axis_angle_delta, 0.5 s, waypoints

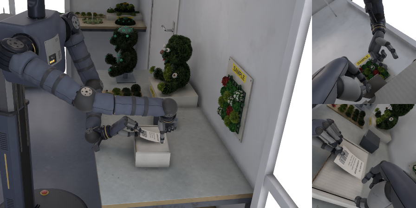R 633 -40 136, 0 0 -100, -18 98 0, 19, tips 15 23 125, 15 71 126, 6 43 75, -10 40 66, -21 39 59. L 520 18 104, 92 28 -26, -29 4 -96, 0, tips 18 -42 124, 17 -52 125, 7 -45 62, -10 -43 56, -22 -42 51. Base. Camera 935 -1505 1038, -20 87 -45, 96 26 7

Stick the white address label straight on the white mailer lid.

right position: 0.0 0.0 0.0; gripper: 2.0; thumb: 0.0 0.0 0.0; index: 0.0 0.0 0.0; middle: 0.0 0.0 0.0; ring: 0.0 0.0 0.0; little: 0.0 0.0 0.0
left position: 0.1 -0.7 0.0; rotation: -0.01 -0.01 1.00 4.2; thumb: 0.0 -1.2 -0.5; index: 0.3 1.5 -0.6; middle: 0.0 0.0 0.0; ring: 0.0 0.0 -0.1; little: 0.1 0.1 0.1
base: 0.0 0.0 0.0
